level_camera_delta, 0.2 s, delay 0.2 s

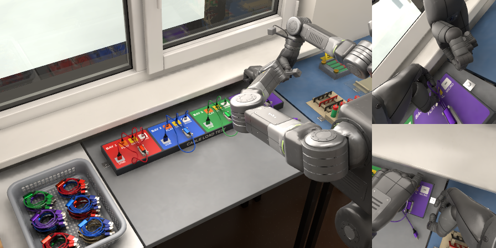R 361 1094 1450, -3 62 -78, -31 74 60, 9, tips 18 30 106, 17 64 108, 6 43 74, -10 40 66, -21 39 59. L 265 1118 1460, -13 97 18, 21 21 -96, 0, tips 16 -37 106, 19 -53 108, 7 -44 64, -10 -41 57, -22 -41 52. Base. Camera 1160, 0 67 75, 100 0 0

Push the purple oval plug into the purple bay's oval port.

R508504499500493508499t500500500i500500499m500500500r500500500l500500500 L498500494503476477500t503487493i503512492m500499499r500499499l500499499 B500500500
